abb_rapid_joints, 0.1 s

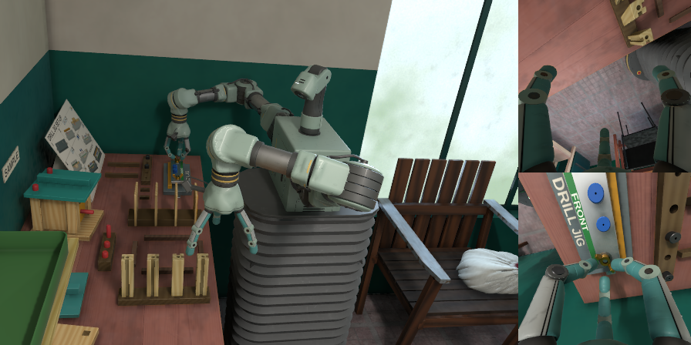R joints 110 81 -113 104 125 -104 98, 393 -499 72, 0 0 -100, 72 -70 0, 25, tips 0 -21 147, 17 10 146, -18 10 147. L joints -5 118 23 111 -96 115 -99, 339 419 288, 0 0 -100, 0 -100 0, 142, tips 0 82 147, 71 -41 147, -71 -41 147. Torso joints 307. Base. Camera 493 1381 946, -21 -87 -44, -98 18 10
T_ROB_R: MoveAbsJ [110.2,81.2,-113.4,103.6,124.8,-103.9,98.5], vmax, fine, tool0;
T_ROB_R: g_MoveTo 24.6;
T_ROB_R: Set_thumb [0.0,-20.6,146.6];
T_ROB_R: Set_index [17.3,9.9,146.2];
T_ROB_R: Set_middle [-17.6,10.2,146.5];
T_ROB_L: MoveAbsJ [-5.1,117.9,23.0,111.5,-96.3,115.4,-98.7], vmax, fine, tool0;
T_ROB_L: g_MoveTo 142.1;
T_ROB_L: Set_thumb [0.0,82.0,146.6];
T_ROB_L: Set_index [71.1,-41.1,146.5];
T_ROB_L: Set_middle [-71.1,-41.1,146.5];
Set_torso [307.0];
Set_base [0.0,0.0,0.0];

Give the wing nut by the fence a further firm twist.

T_ROB_R: MoveAbsJ [109.4,81.4,-113.4,103.8,123.8,-102.8,97.7], vmax, fine, tool0;
T_ROB_R: g_MoveTo 25.0;
T_ROB_R: Set_thumb [0.0,-20.5,146.6];
T_ROB_R: Set_index [17.6,9.9,146.3];
T_ROB_R: Set_middle [-17.8,10.4,146.6];
T_ROB_L: MoveAbsJ [-5.1,117.9,23.0,111.5,-96.3,115.5,-98.7], vmax, fine, tool0;
